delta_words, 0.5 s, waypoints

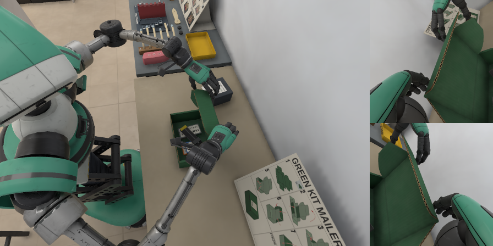R 142 627 290, 29 94 15, 44 -28 85, 88, tips 15 -4 124, 21 99 126, 4 98 125, -13 99 121, -28 99 105. L 94 629 526, 33 94 -2, -73 28 62, 88, tips 15 4 124, 21 -99 125, 4 -98 125, -13 -99 122, -28 -97 106. Base. Camera 1645, 2 86 51, 100 -2 0

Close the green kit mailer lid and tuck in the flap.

R left 20 down 1 away 32 cw 8t500500500m500500500r500500500l500500500 L left 6 near 38 ccw 8 open 1t500500500r500500500l500498499 B500500500
